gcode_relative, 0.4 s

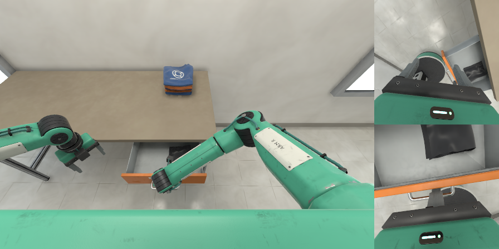R 373 94 738, 29 0 -96, 0 -100 0, 0. L 388 390 949, -1 0 -100, 77 -64 -1, 90. Base. Head 0 52. Camera 129 3 1518, 61 0 -79, 0 -100 0

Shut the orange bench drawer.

T1 G91 G1 X37.0 Y0.2 Z-0.6 A0.4 B-5.4 C-0.1 S0.2
